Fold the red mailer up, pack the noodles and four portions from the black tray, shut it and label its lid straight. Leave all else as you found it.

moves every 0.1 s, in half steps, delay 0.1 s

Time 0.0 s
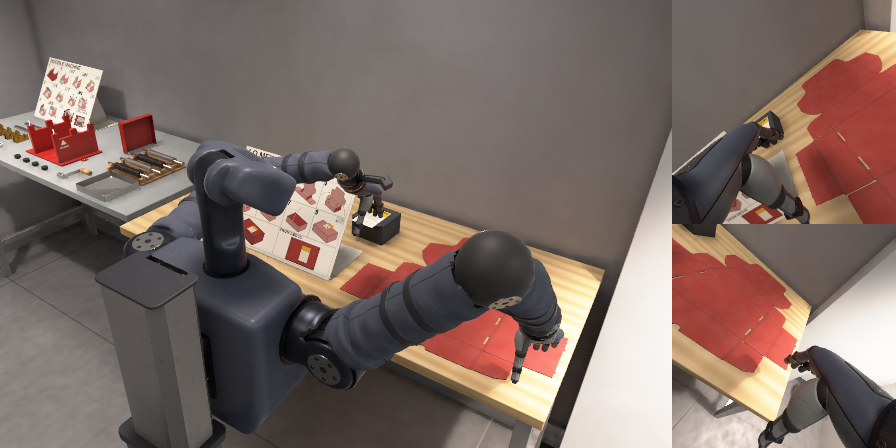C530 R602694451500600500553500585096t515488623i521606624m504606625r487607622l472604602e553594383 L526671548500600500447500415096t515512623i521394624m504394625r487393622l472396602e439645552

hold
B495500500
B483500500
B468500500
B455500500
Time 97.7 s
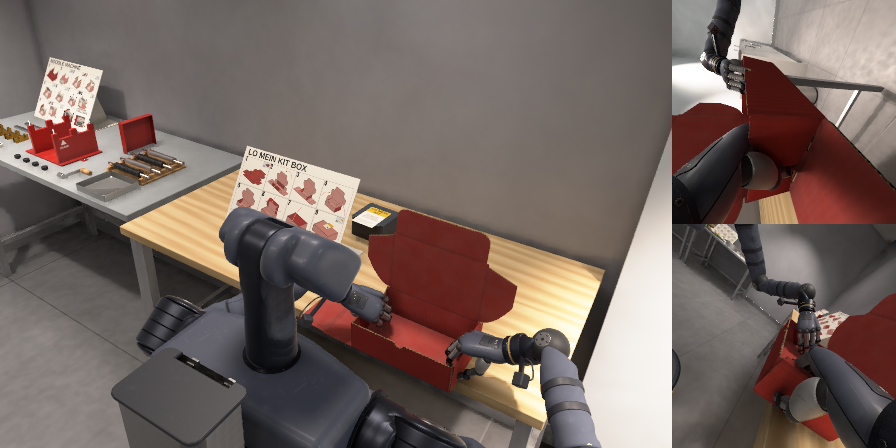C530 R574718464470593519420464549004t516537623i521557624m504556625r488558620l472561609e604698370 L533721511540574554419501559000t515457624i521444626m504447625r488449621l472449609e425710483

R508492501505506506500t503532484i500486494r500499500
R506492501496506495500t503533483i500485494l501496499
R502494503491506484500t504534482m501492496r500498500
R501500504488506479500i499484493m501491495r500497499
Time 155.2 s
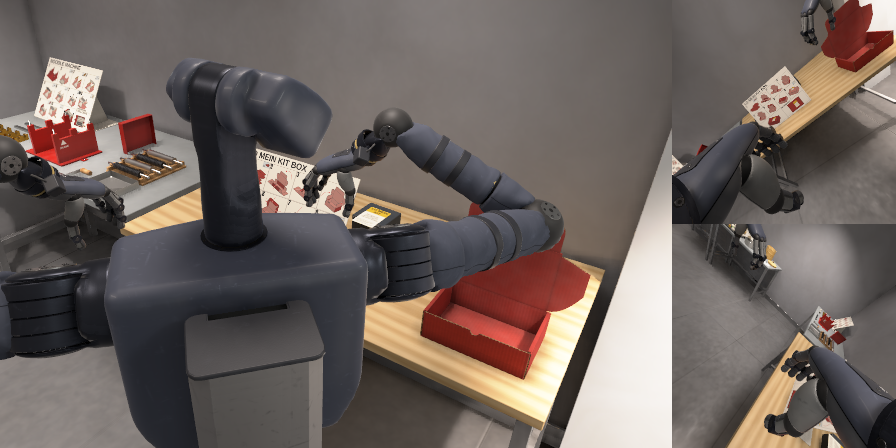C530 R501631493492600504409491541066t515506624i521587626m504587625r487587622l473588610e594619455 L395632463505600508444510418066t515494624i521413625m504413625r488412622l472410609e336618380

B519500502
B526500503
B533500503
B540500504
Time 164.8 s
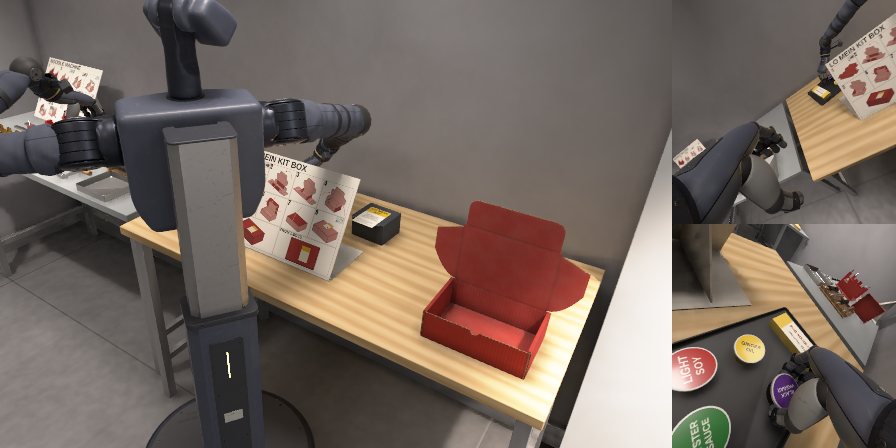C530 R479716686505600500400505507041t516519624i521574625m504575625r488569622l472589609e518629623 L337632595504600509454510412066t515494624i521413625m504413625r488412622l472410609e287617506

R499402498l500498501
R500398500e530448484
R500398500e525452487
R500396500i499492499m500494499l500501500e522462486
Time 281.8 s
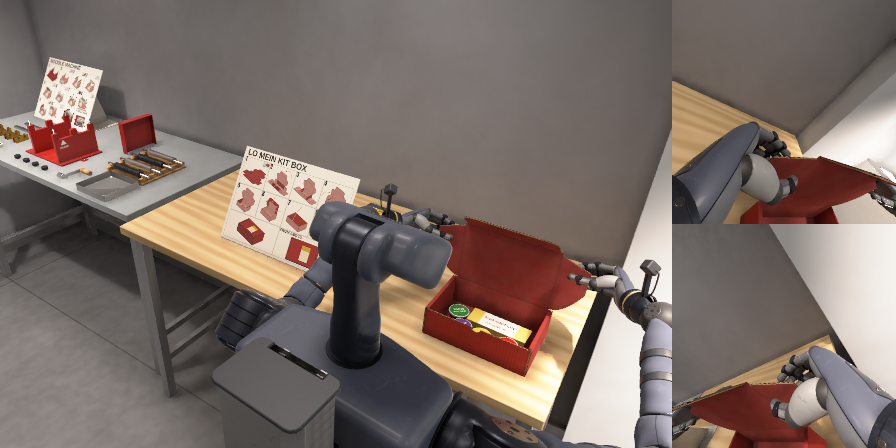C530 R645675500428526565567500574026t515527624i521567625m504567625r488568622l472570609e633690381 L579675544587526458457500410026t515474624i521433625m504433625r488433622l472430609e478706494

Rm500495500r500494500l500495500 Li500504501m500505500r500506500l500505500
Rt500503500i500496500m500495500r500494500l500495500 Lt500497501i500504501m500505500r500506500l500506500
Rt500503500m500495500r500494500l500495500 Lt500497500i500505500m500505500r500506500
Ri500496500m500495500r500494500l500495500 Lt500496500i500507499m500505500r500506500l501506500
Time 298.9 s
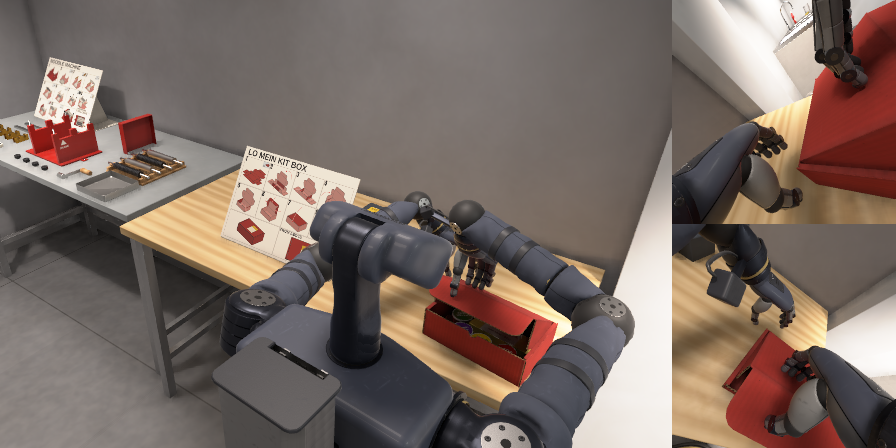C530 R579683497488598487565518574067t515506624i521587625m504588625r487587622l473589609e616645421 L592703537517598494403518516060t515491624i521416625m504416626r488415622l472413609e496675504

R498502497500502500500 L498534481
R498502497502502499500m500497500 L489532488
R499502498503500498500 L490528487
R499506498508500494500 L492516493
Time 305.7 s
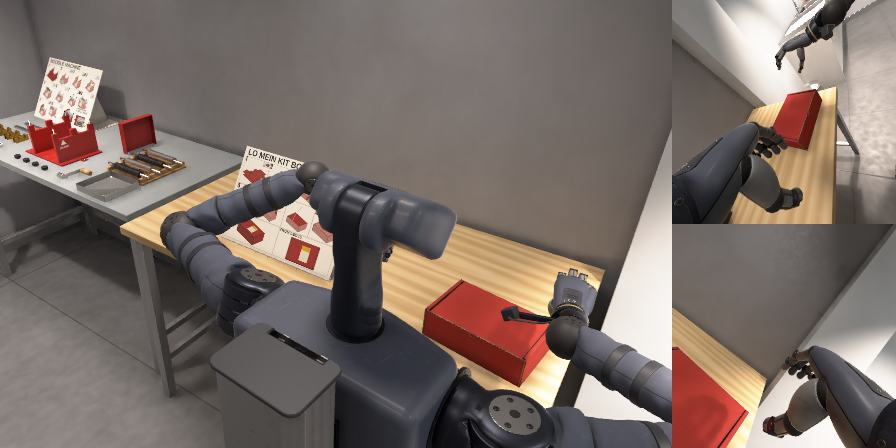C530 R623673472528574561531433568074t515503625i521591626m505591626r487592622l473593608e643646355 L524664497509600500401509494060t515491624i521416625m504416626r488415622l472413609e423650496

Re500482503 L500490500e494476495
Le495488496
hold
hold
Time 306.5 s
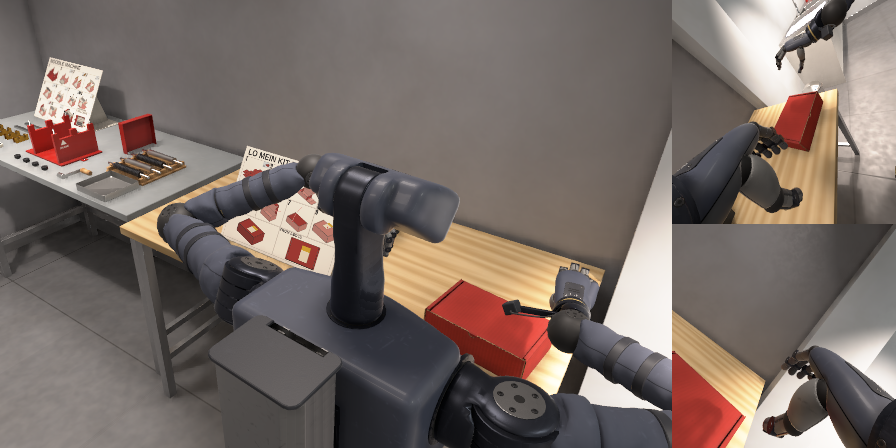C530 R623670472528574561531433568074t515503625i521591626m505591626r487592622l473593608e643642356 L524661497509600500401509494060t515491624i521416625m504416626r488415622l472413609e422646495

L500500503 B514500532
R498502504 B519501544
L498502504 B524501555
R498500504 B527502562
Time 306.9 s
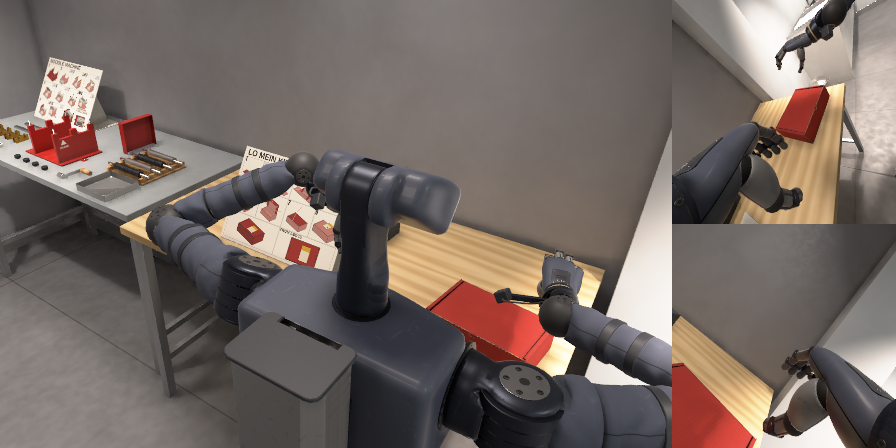C530 R618670486522574563525433570074t515503625i521591626m505591626r487592622l473593608e647642372 L516661503509600501401509485060t515491624i521416625m504416626r488415622l472413609e415646492

L498500501 B530502568
B532502573
R499500503 L498500501 B534502576
B534503577
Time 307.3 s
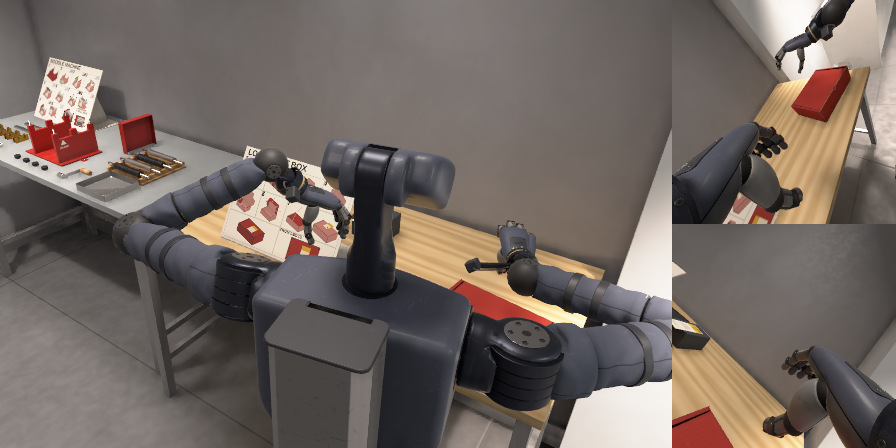C530 R601670518509574566510433574074t515503625i521591626m505591626r487592622l473593608e653642412 L498661514508600503406509466060t515491624i521416625m504416626r488415622l472413609e401646483

R498500501 B533503576
B531502571
B529502564
B526502558
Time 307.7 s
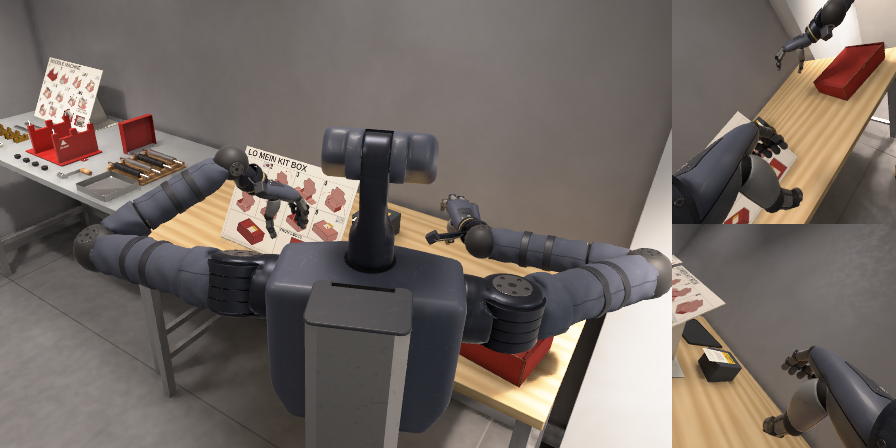C530 R574670549494574566493433574074t515503625i521591626m505591626r487592622l473593608e649642458 L475661522507600504417509445060t515491624i521416625m504416626r488415622l472413609e388646468

B522501550
B517501538
R502498496 L502498498 B512501527
B507501516
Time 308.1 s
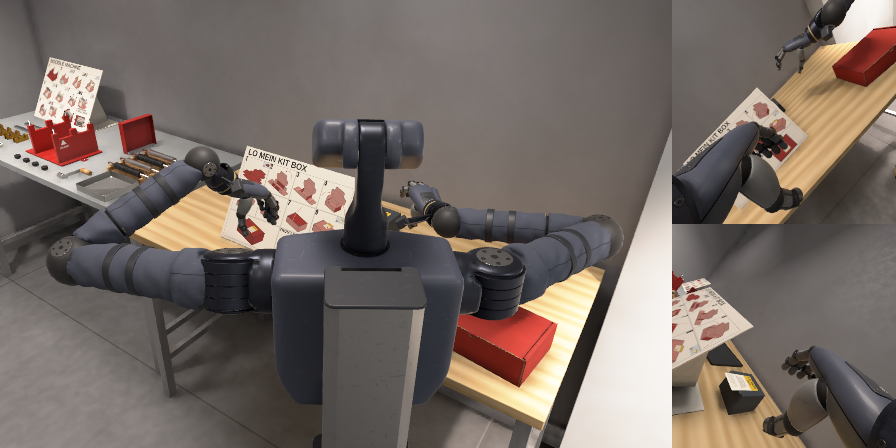C530 R552670566484575565482433572074t515503625i521591626m505591626r487592622l473593608e640642487 L459661524507600505426509433060t515491624i521416625m504416626r488415622l472413609e381646458

R506498496 L504498498
hold
hold
hold
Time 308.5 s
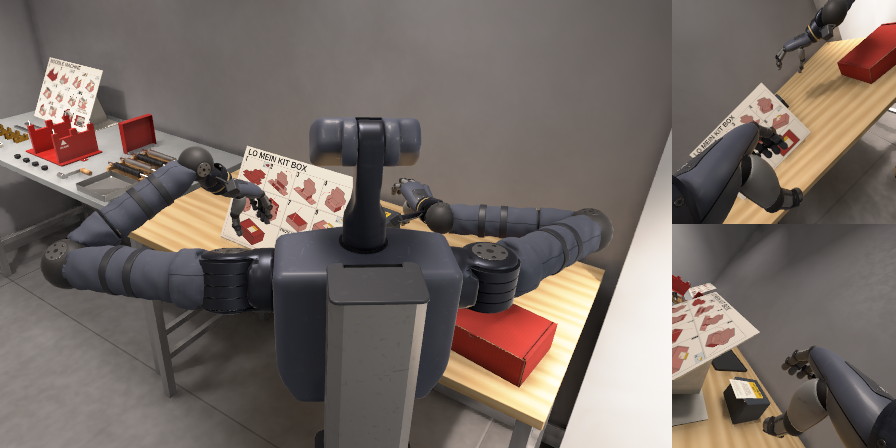C530 R549670568482574564480433572074t515503625i521591626m505591626r487592622l473593608e639642492 L456661524507600506428509431060t515491624i521416625m504416626r488415622l472413609e380646456

hold
hold
hold
R483510519t500501500i500497500m499497500r500497500l500497501
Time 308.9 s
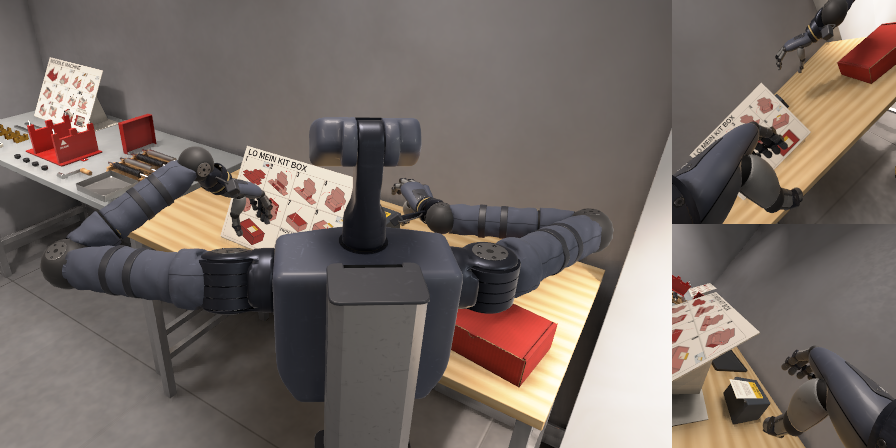C530 R549670568482574564480433572074t515503625i521591626m505591626r487592622l473593608e639642492 L456661524506600506428509431060t515491624i521416625m504416626r488415622l472413609e380646456

R462520542t500509500i500489500m499488500r500489500l500489501
R447528561t500510500i500489500m500488500r500489500
R440534569t500509500i500489500m500488500r500488500l499488500e436520563
R446542567t500509500i500488500m500489500r500488500l499490500e435522556
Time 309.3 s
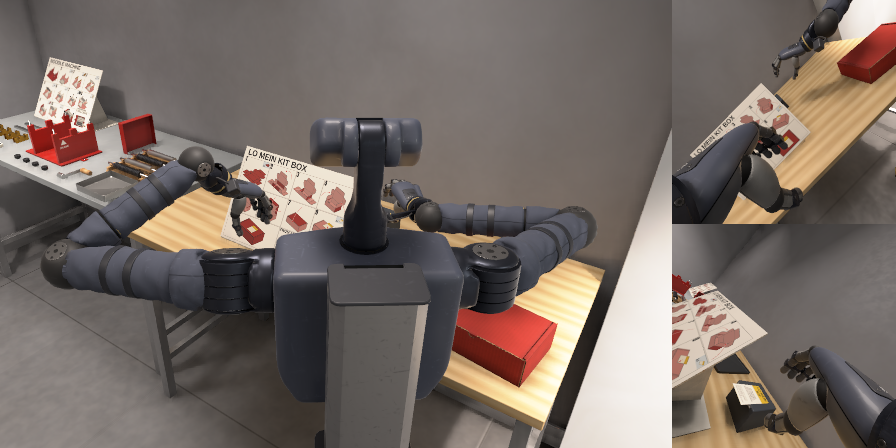C530 R542674576482574564480433572058t515509625i521582626m504581626r487583622l473583609e632644500 L456661524506600506428509431060t515491624i521416625m504416626r488415622l472413609e380646456

R456544564t500509500i500495500m500494500r500495500l500495500e445524543
R473544553t500509500i500494500m500495500r500495500l500496500e456526530
R486536539t500504499i500495499m500497499e473520517
R495522520t501516496i500488498m500494498
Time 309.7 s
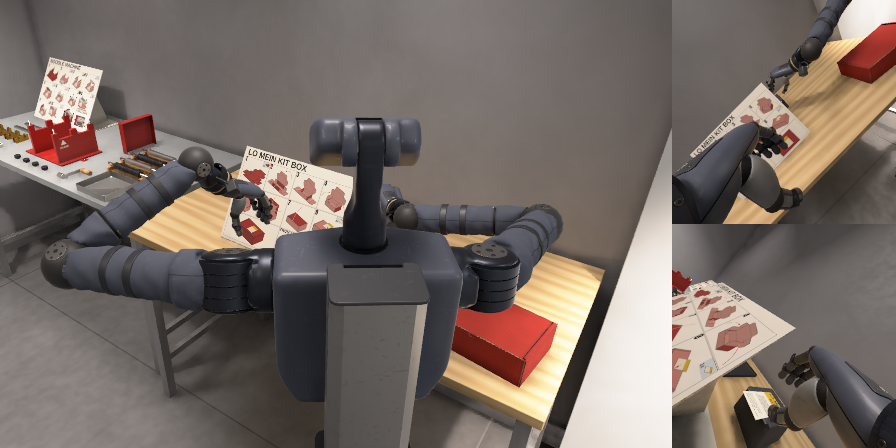C530 R532683590482575564480433572038t515520625i521573626m504572626r487574622l473574609e620649510 L456661524506600506428509431060t515491624i521416625m504416626r488415622l472413609e380646456

Rt500502500i500499500m500500499
Ri500503501m500502501
R502500500
R500506502502500500500
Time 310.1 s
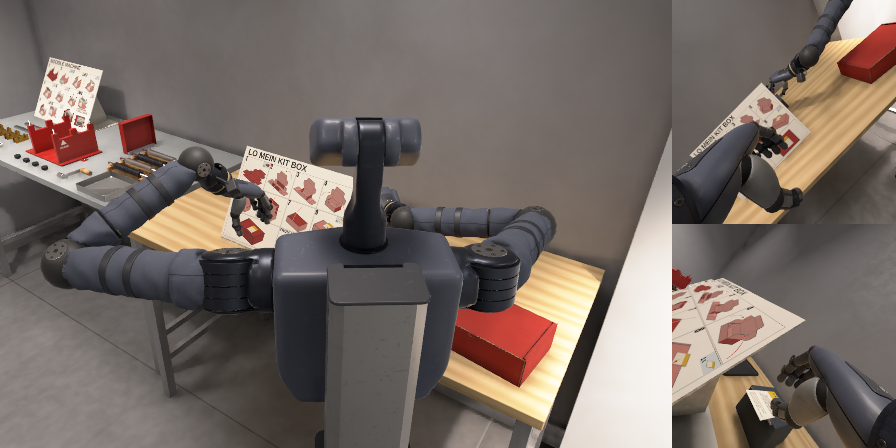C530 R532686592482574564480433572028t515526624i521568625m504569625r487571622l472573609e618651511 L456661524506600506428509431060t515491624i521416625m504416626r488415622l472413609e380646456

R500528506512500503500t500499500
R497554512522500507500
R497574514530500510500e476582491
R495580516532500508500e468582490
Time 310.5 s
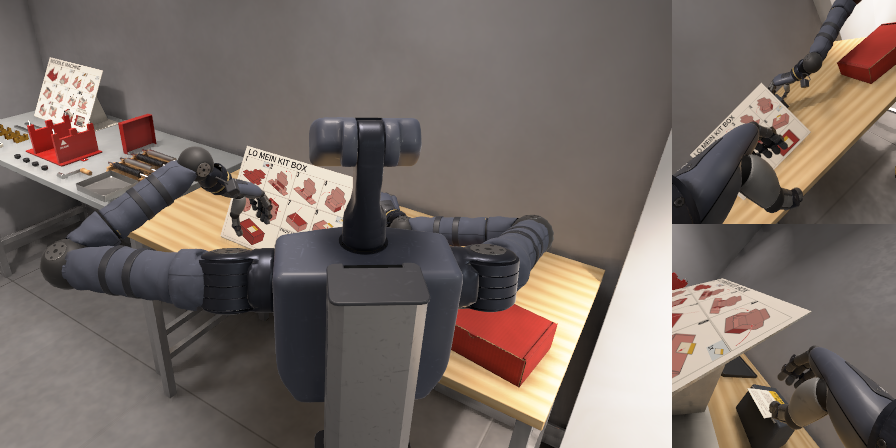C530 R531691594480568570481427566032t515524625i521570626m504571626r487571622l472573609e617658510 L456661523506600506428509431060t515491624i521416625m504416626r488415622l472413609e380646456

R491568524528500508500e460568496
R488548533520500505500
R488524537512500503500
R488508539
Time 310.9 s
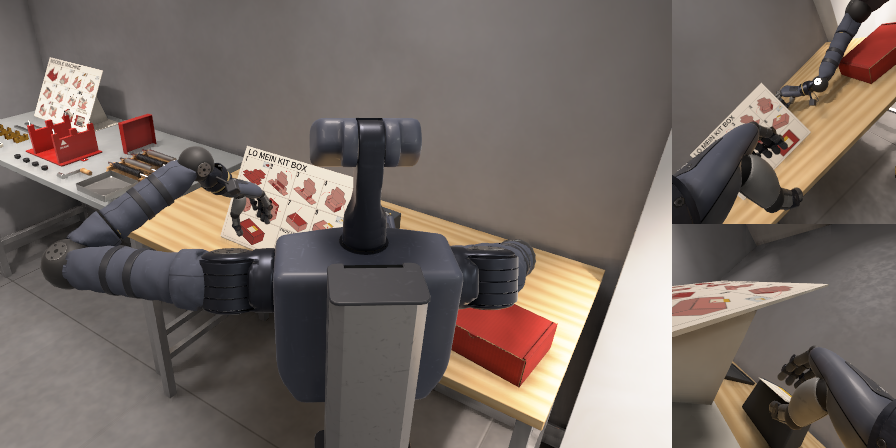C530 R530705600477552582486415550032t515523625i521570626m504571626r487571622l472573609e609672509 L456661524506600506428509431060t515491624i521416625m504416626r488415622l472413609e380646456

R490502539502500502500
R490500535
R495500520
hold
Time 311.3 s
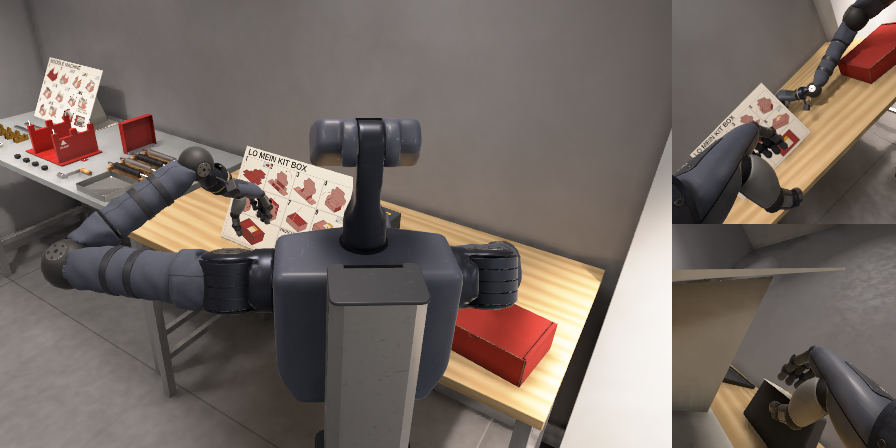C530 R527706608476550583487414548032t515523625i521570626m504571626r487571622l472573609e602674512 L456661524506600506428509431060t515491624i521416625m504416626r488415622l472413609e380646456

R500500500
hold
hold
hold
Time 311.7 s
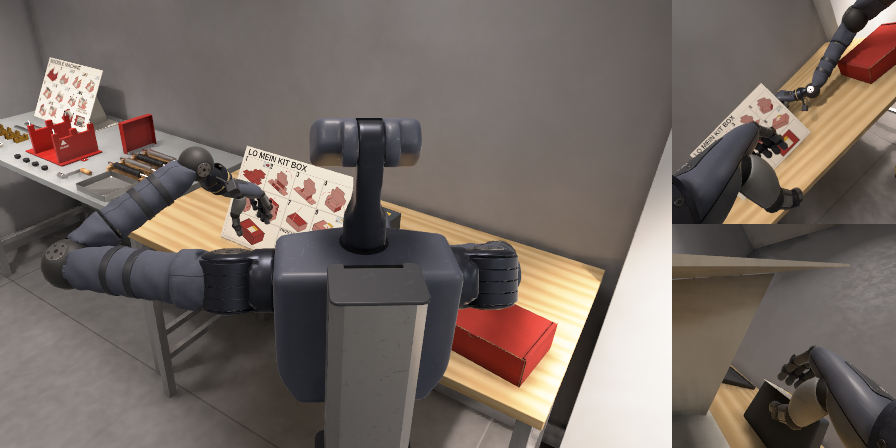C530 R527706609476550583487413548032t515523625i521570626m504571626r487571622l472573609e601674512 L456661524506600506428509431060t515491624i521416625m504416626r488415622l472413609e380646456

hold
R500498498
R500496498
hold
hold
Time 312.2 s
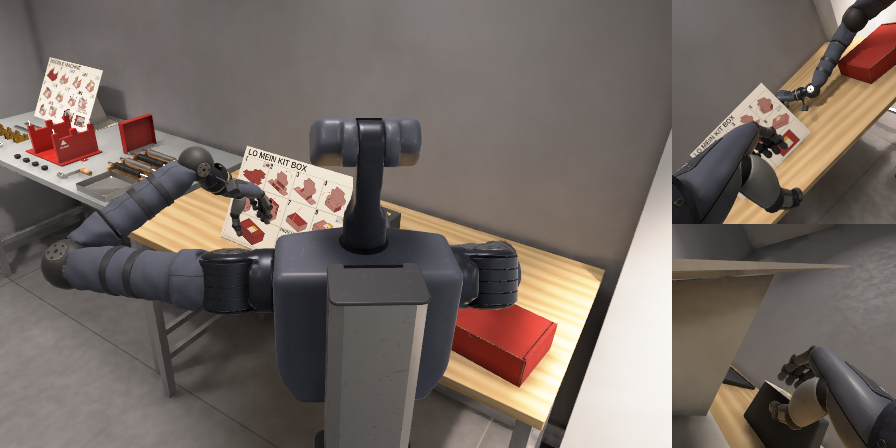C530 R527706609476550583487413548032t515523625i521570626m504571626r487571622l472573609e601674512 L456661524506600506428509431060t515491624i521416625m504416626r488415622l472413609e380646456

hold
R502500502t500506500i500494500m500494500r500494500l500495500
hold
R502500502t500506500i500493500m500494500r500494500l500495500
R500496500t500505500i500493500m500494500r500494500l500495500
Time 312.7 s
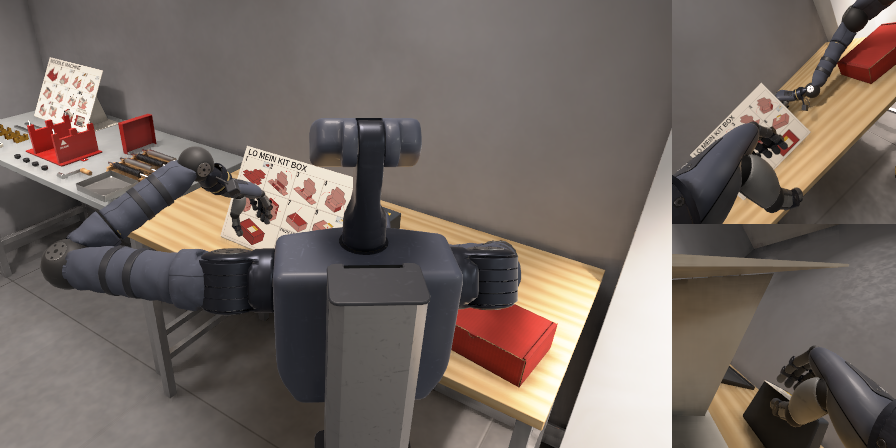C530 R527706609476550583487413548022t515528625i521565626m504566626r487566622l472568609e601674512 L456661524506600506428509431060t515491624i521416625m504416626r488415622l472413609e380646456

R500482498t500504500i500494500m500494500r500494500l500495500
R502466494t500505500i500493500m500494500r500494500l500495500e516478503
R505446488t500505500i500493500m500494500r500494500l500495500e526468503
R505430482t500505500i500493500m500494500r500494500l500495500e534464500
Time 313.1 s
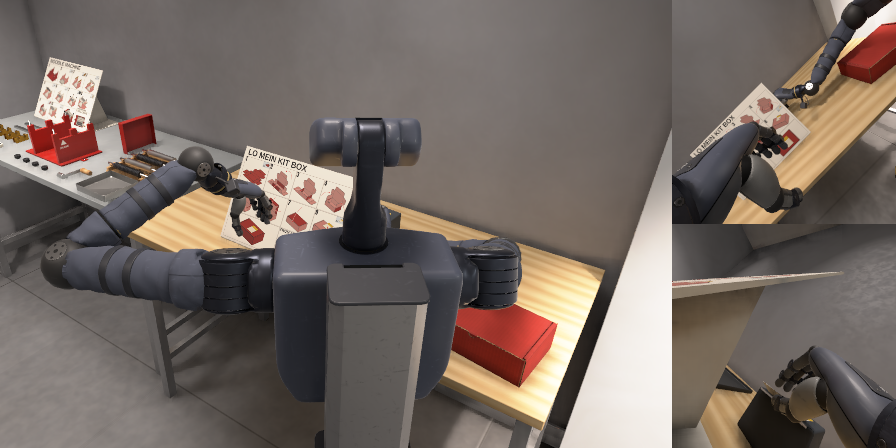C530 R527701608476550583487413548009t515534625i521557626m504558626r487559622l472562609e603672512 L456661524506600506428509431060t515491624i521416625m504416626r488415622l472413609e380646456

R505416474t500505499i500494499m500494499r500494499l500495500e540460496
R506410470t500505500m500495499r500495499l500495500e540454496
R506422472t500505500l500495500
R505442480l500496500
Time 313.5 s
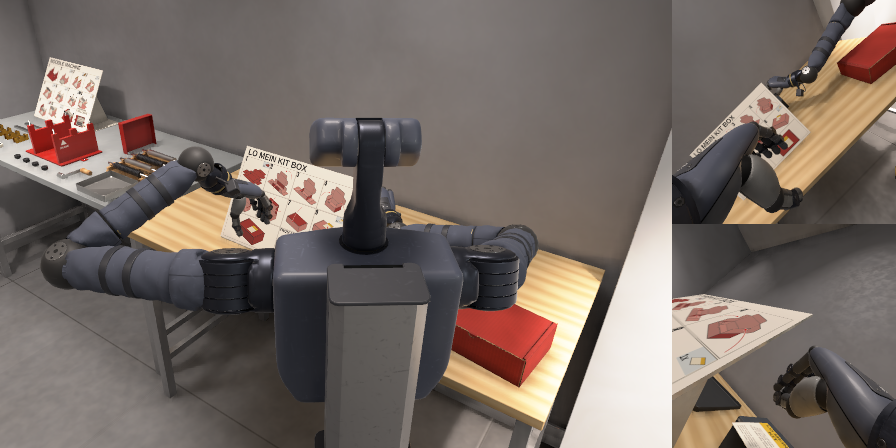C530 R529683603476550583487413548000t515539625i521551626m504551625r487552621l472556609e611663512 L456661523506600506428509431060t515491624i521416625m504416626r488415622l472413609e380646456

R503470490t500504498i500497499m500499500
Rt500505498m500498500
R500500500
Ri499497499
R500504498t500503499
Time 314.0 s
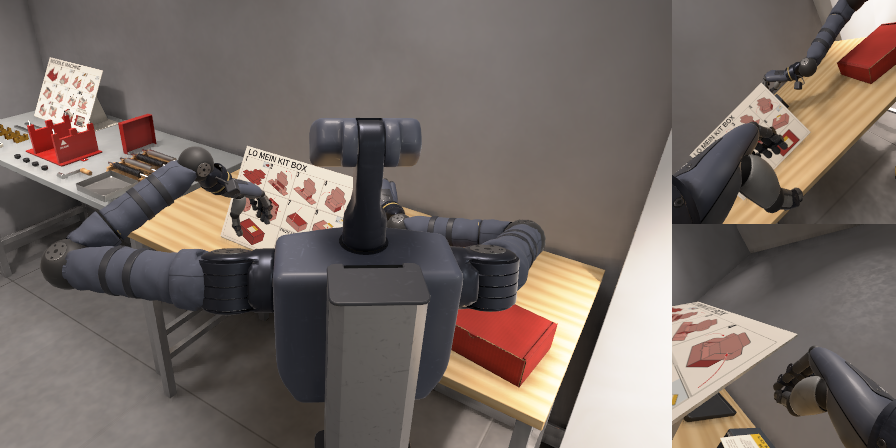C530 R529677601476550583487414548000t515541624i522551626m504550625r487551621l472553609e614660511 L456661524506600506428509431060t515491624i521416625m504416626r488415622l472413609e380646456

R502522494t500499500i499502500m500505500r500504501l500504500
R505542490t500490500i500511501m500513501r500509501l499508500
R507552486t500485500i500515500m500516500r501513500l500515500e500522492
R507554486i500514499m500514500r501509499
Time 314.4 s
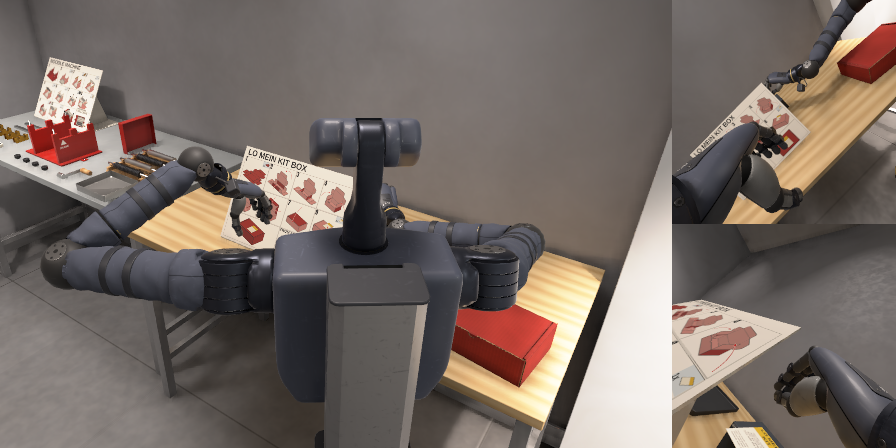C530 R529682600476550583486414548001t515539624i521554626m504555625r487555622l472557609e614663510 L456661523506600506428509431060t515491624i521416625m504416626r488415622l472413609e380646456

R505556486t500492500i500508499r500509500l501508500
R503556488l500504500
R502554492
R502552498l500502500e488518499
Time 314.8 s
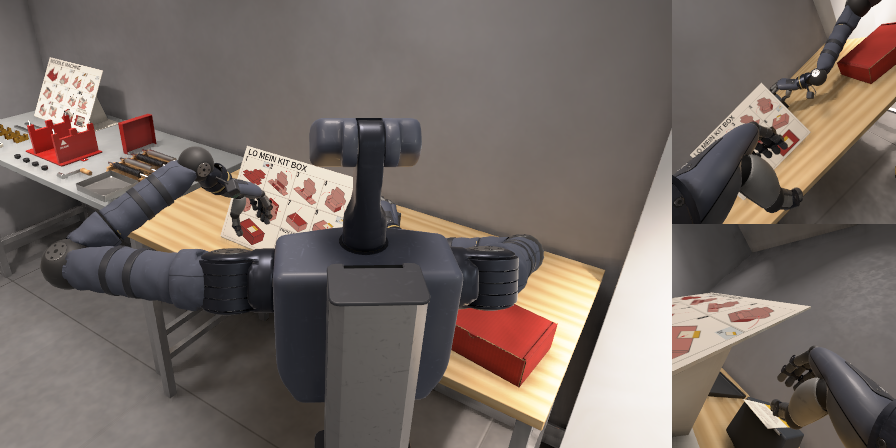C530 R531694597476550583487413548027t515526624i521568625m504568625r488567622l473569609e613669508 L456661523506600506428509431060t515491624i521416625m504416626r488415622l472413609e380646456

R498546506r500501500e482514503
R495538516
R495526524
R492510532
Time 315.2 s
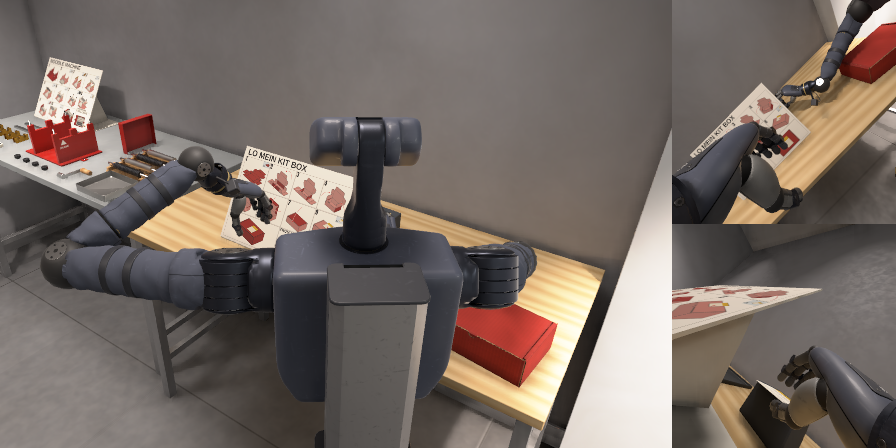C530 R530704598476550583487413548028t515525624i521568625m504568625r487569622l473571609e610673508 L456661524506600506428509431060t515491624i521416625m504416626r488415622l472413609e380646456

R492502536
R492502536
R492502534
R494500532
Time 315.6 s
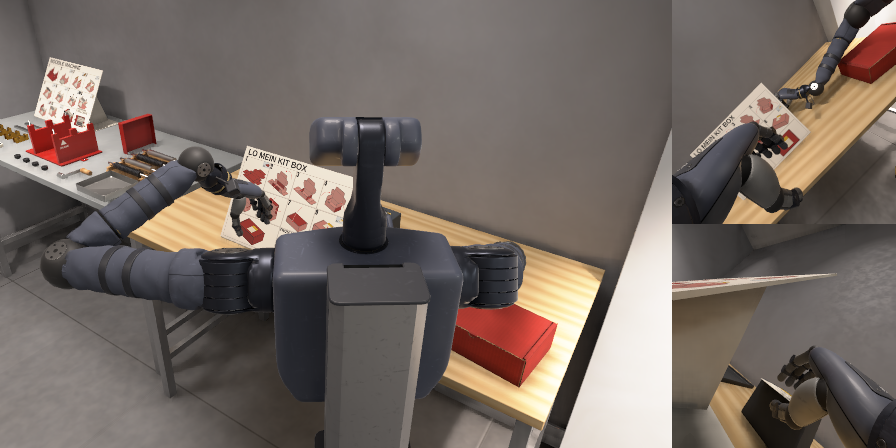C530 R529706606476550583487413548028t515525624i521568625m504568625r487569622l473571609e604674510 L456661524506600506428509431060t515491624i521416625m504416626r488415622l472413609e380646456

R495500520
hold
hold
hold
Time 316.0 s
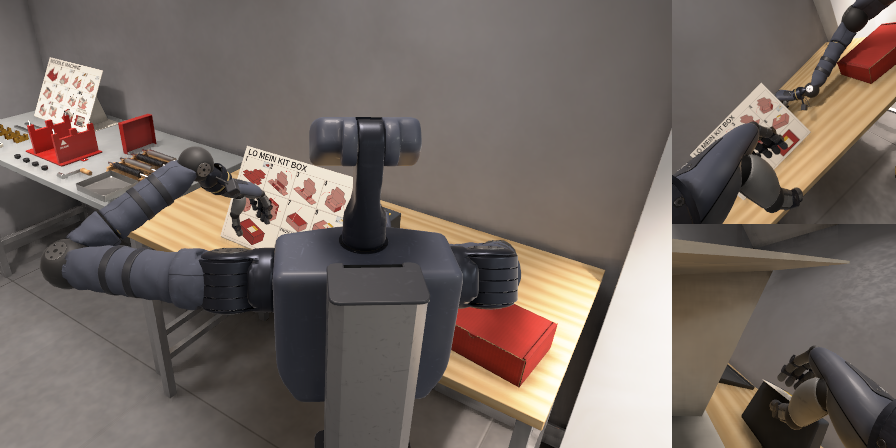C530 R527706610476550583487413548028t515525624i521568625m504568625r487569622l473571609e601674512 L456661524506600506428509431060t515491624i521416625m504416626r488415622l472413609e380646456

Rt500505500i500496500m500495500r500495500l500495500
hold
Ri500495500m500495500r500494500l500495500
Rt500504500i500495500m500495500r500494500l500494500
Rt500504500i500495500m500495500r500494500
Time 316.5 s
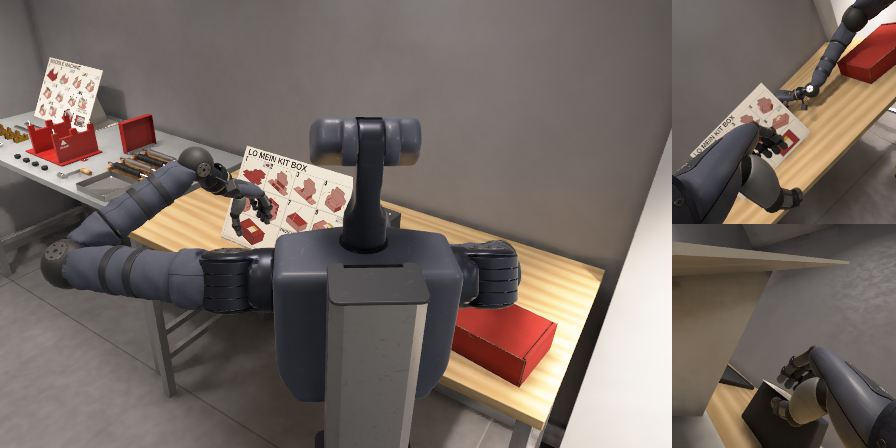C530 R528706610476550583487413548019t515530624i521564625m504564625r487564622l473566609e601674512 L456661524506600506428509431060t515491624i521416625m504416626r488415622l472413609e380646456

Ri500495500m500495500r500494500l500494500
Rt500504500i500495500m500495500r500494500l500494500
Rt500504500i500495500m500495500r500494500l500494500
Rt500504500i500495500m500494500r500494500l500494500
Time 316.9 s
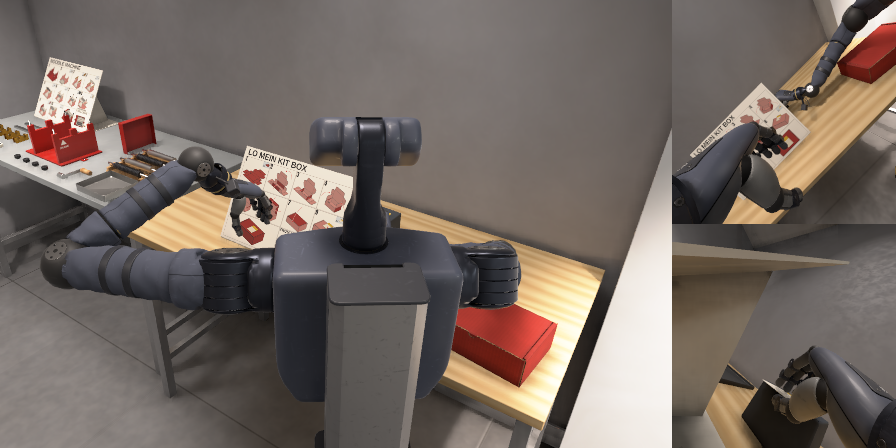C530 R528706610476550583487413548009t515534624i521558625m504558626r487556622l473559610e601674512 L456661524506600506428509431060t515491624i521416625m504416626r488415622l472413609e380646456

Rt500504500i500495500m500494500
Ri500495500m500499500
Rt501508497i500496498m501498498r500497499l500497500
Rt502516494i499492496m501496497
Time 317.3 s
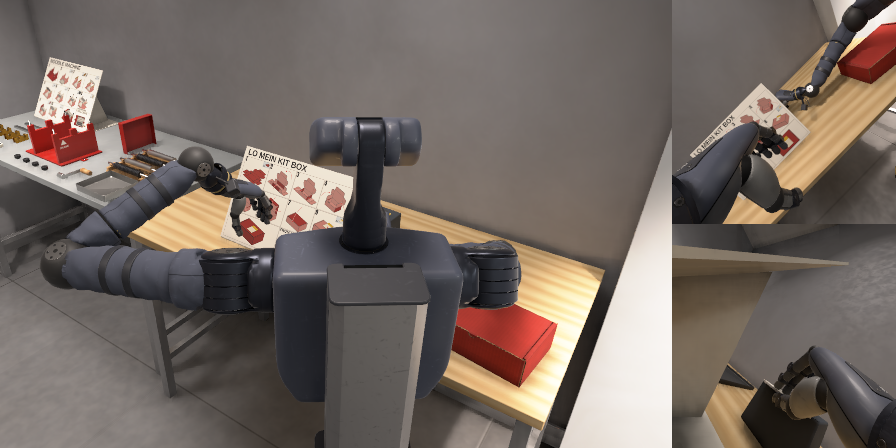C530 R528706610476550583487413548003t515536625i521554626m504553627r487551622l473553610e601674512 L456661523506600506428509431060t515491624i521416625m504416626r488415622l472413609e380646456

Rt502521491i499489494m501494496r501496498
R500502500m500494497
R500502500t502518493i499487495m500493497l500499500
R500500500
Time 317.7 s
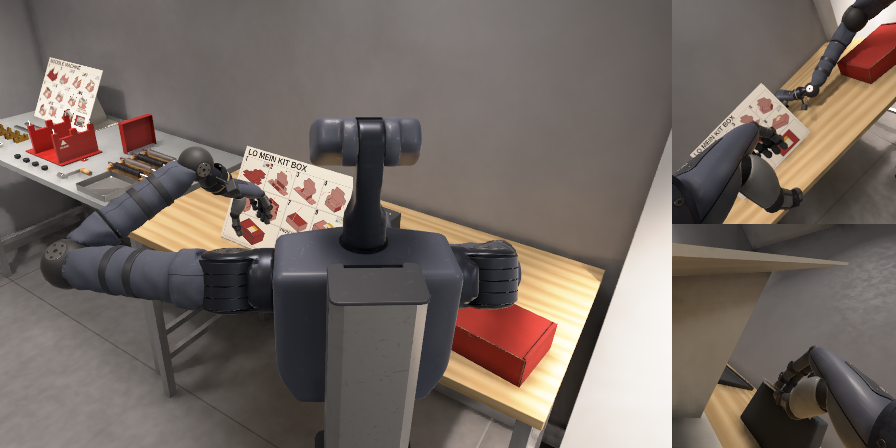C530 R528705610476550584487413548000t516540623i521554625m504553625r488549621l473551610e601674512 L456661523506600506428509431060t515491624i521416625m504416626r488415622l472413609e380646456

R500498500t501516494r500498499
Ri499487494
R500498500
R500496500
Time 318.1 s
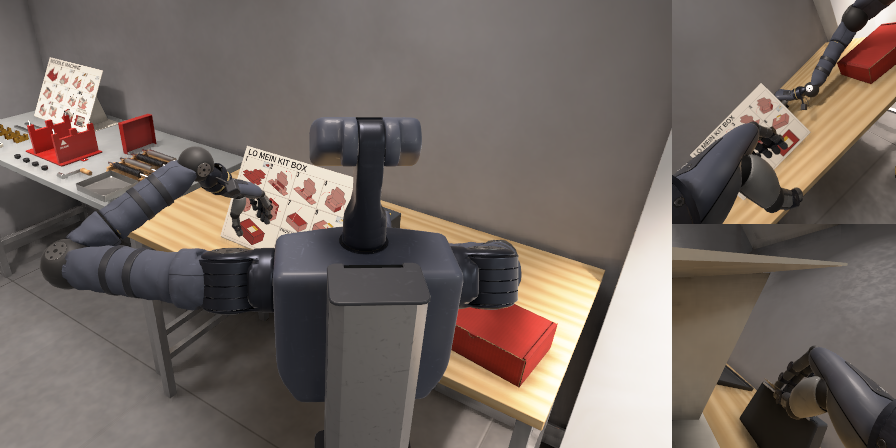C530 R528705610476550583487413548000t516541623i521554626m504552625r488548621l473550610e601674512 L456661523506600506428509431060t515491624i521416625m504416626r488415622l472413609e380646456

R500496500e502492504
R500496498e502492504
hold
hold
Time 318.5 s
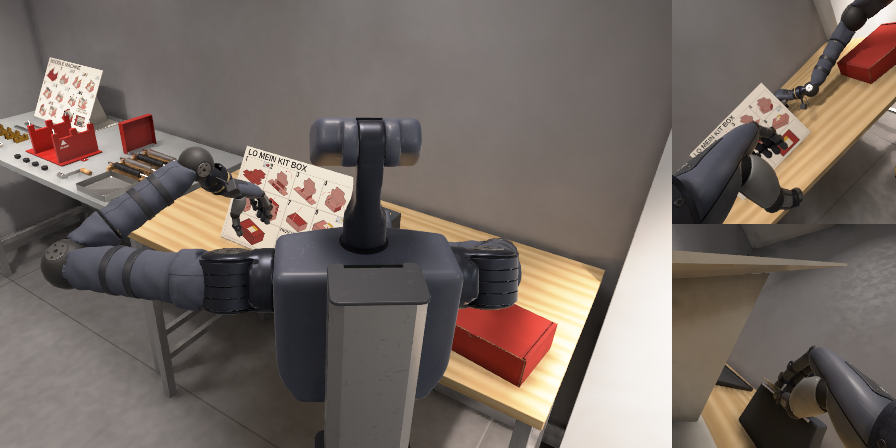C530 R528704610476550583487413548000t516541623i521553625m504551625r488548620l473550610e602673512 L456661524506600506428509431060t515491624i521416625m504416626r488415622l472413609e380646456

R500486496
R500468494
R503448488
R505432482e532466500
